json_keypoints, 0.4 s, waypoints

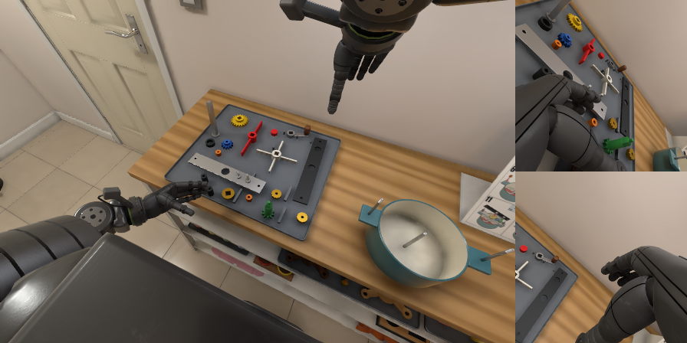R 461 41 376, 0 0 -100, 100 0 0, 81, tips 13 -10 103, 18 89 104, 3 90 105, -11 90 102, -24 88 86. L 300 264 126, 29 -96 -3, -89 -29 36, 81, tips 13 10 103, 18 -89 104, 3 -90 105, -11 -90 102, -24 -88 86. Base. Camera 120 29 589, 53 24 -81, 41 -91 0
{"right": {"points": [461.4, 40.5, 495.9, 410.7, 40.5, 376.1, 511.3, 40.5, 375.8], "thumb": [12.5, -10.3, 103.3], "index": [17.7, 89.0, 104.3], "middle": [3.3, 89.6, 105.3], "ring": [-10.6, 89.9, 102.2], "little": [-23.7, 87.8, 85.8]}, "left": {"points": [264.7, 379.0, 130.2, 255.3, 250.0, 144.2, 344.6, 278.7, 107.9], "thumb": [12.6, 10.4, 103.3], "index": [17.7, -89.0, 104.3], "middle": [3.3, -89.5, 105.2], "ring": [-10.6, -90.1, 102.1], "little": [-23.7, -87.9, 85.7]}, "base": [0.0, 0.0, 0.000]}

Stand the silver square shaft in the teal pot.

{"right": {"points": [460.1, 43.6, 496.3, 409.7, 43.5, 376.3, 510.3, 43.4, 376.2]}, "left": {"points": [263.9, 381.2, 129.6, 254.5, 252.3, 143.8, 343.9, 281.0, 107.6]}, "base": [21.8, 102.7, 0.144]}
